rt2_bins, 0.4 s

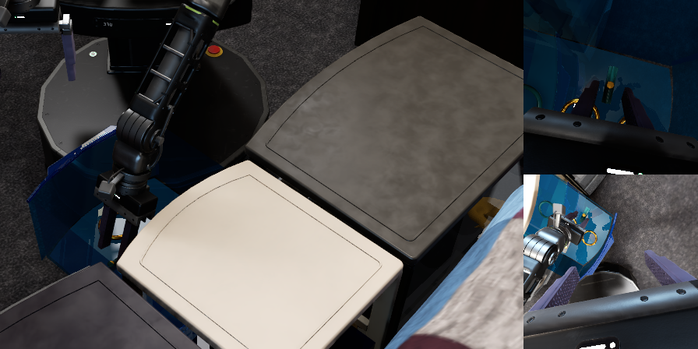R 545 -170 807, 0 0 -100, 0 -100 0, 110. L 642 -65 455, 24 -24 -94, -71 -71 0, 40. Camera 1672 71 1756, -68 9 -73, 9 100 4

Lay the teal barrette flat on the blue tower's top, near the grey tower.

0 128 128 128 128 128 128 0 134 122 108 128 129 128 183
